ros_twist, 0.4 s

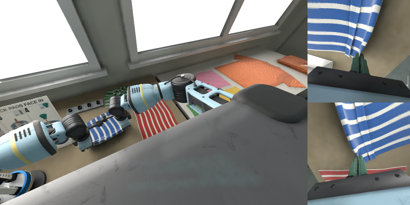R 427 0 853, 1 1 -100, 99 12 1, 3. L 399 204 853, 1 14 -99, -99 -13 -2, 3. Base. Head -25 50. Camera 88 -32 1433, 58 -27 -77, -42 -91 0

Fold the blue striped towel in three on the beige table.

right_twist: {linear: {x: -0.012, y: -0.011, z: 0.114}, angular: {x: 0.06, y: 0.01, z: -0.15}}
right_gripper: {position: 0.003}
left_twist: {linear: {x: 0.017, y: -0.008, z: 0.116}, angular: {x: 0.01, y: 0.03, z: -0.17}}
left_gripper: {position: 0.003}
cmd_vel: {linear: {x: 0.000, y: 0.000}, angular: {z: 0.000}}
head: {pan: 0.00, tilt: 0.00}
